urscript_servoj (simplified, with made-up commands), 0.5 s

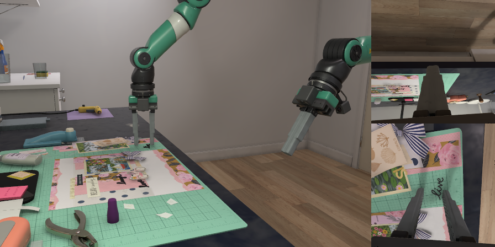R joints 42 45 3 0 -49 -79, 291 -466 22, 0 0 -100, -59 81 0, 34. L joints -32 5 80 0 -50 0, 368 -28 84, 49 -30 -82, 53 85 0, 0. Torso joints 458. Base. Camera 1068 116 292, -85 -48 -22, -49 87 0
right: servoj([0.7400, 0.7928, 0.0592, -0.0002, -0.8499, -1.3741])
right: rq_move(146)
left: servoj([-0.5519, 0.0947, 1.3950, 0.0039, -0.8783, -0.0052])
left: rq_move(255)
set_torso([0.458])
set_base([0.000, 0.000, 0.0000])

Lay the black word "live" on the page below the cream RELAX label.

right: servoj([0.7384, 0.7678, 0.0657, -0.0022, -0.8315, -1.3712])
left: servoj([-0.5523, 0.0949, 1.3939, 0.0028, -0.8775, -0.0045])
left: rq_move(251)
